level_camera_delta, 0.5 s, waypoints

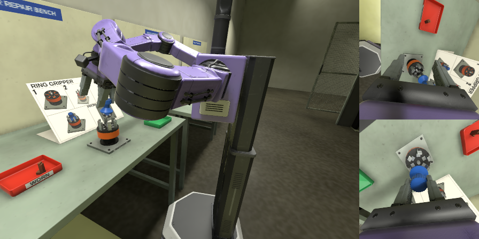R -318 223 730, -12 99 -5, -69 -12 -72, 37. L -292 163 558, -38 92 3, -85 -36 38, 70. Base. Camera 432, 2 38 93, 100 -6 0

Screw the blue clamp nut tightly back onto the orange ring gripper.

R503518476506490488490 L498486482505486499500 B500500500
